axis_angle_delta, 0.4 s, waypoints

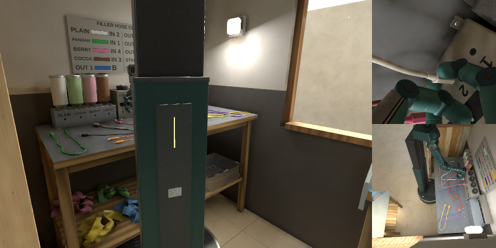R 500 78 48, 39 19 -90, 86 28 43, 22, tips 0 29 107, 12 7 149, -13 7 150. Base. Camera -789 169 298, 92 -31 -25, -32 -95 1

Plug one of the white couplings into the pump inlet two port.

position: 1.7 0.7 0.2; rotation: -0.91 -0.41 -0.03 6.7; gripper: 0.8; thumb: 0.0 0.0 0.0; index: -2.2 -1.3 -1.5; middle: 2.2 -1.3 -1.5
base: 0.0 0.0 0.0
